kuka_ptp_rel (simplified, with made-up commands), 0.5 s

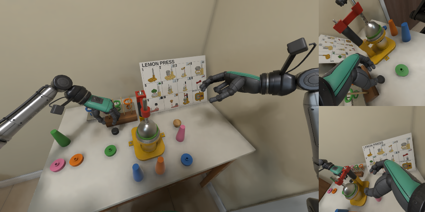R joints 18 38 17 124 85 -80 42, 453 -200 292, -6 83 -56, 100 7 -1, 53, tips 15 13 125, 23 80 125, 6 80 125, -10 40 66, -21 39 59. L joints 51 47 -38 93 90 -84 -55, 501 190 113, -1 1 -100, -7 100 1, 28, tips 15 -25 125, 24 -68 125, 6 -68 125, -10 -40 66, -21 -39 60. Torso joints 228. Base. Camera 153 -7 523, 73 -7 -68, -8 -100 1

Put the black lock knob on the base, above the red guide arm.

R: PTP_REL {A1 0.60, A2 0.08, A3 -0.86, A4 -0.67, A5 -0.32, A6 0.20, A7 -0.03}
R: GRIP(52.4)
L: PTP_REL {A1 0.31, A2 -0.50, A3 -0.21, A4 -1.13, A5 -0.06, A6 -0.16, A7 -0.54}
L: GRIP(28.7)
SET_base({forward 16.3, left 4.5, turn_left 0.00})
